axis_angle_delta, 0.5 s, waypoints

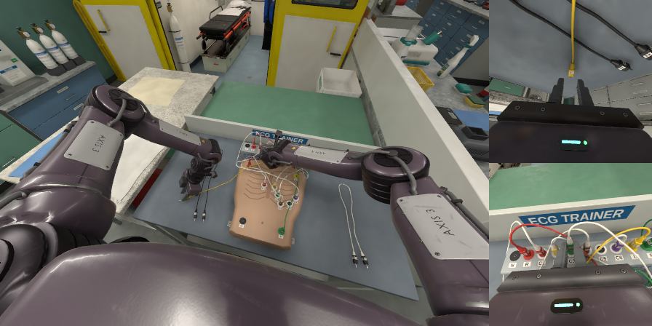R 693 19 113, 82 0 -58, 0 -100 0, 12. L 368 365 45, -34 46 -82, -80 -59 0, 26. Base. Camera 126 18 717, 58 15 -80, 26 -97 0

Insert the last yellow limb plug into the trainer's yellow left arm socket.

right position: 0.1 0.0 -1.6; gripper: 0.0
left position: -0.1 0.0 -2.7; rotation: 0.45 0.60 -0.66 0.2; gripper: 0.0
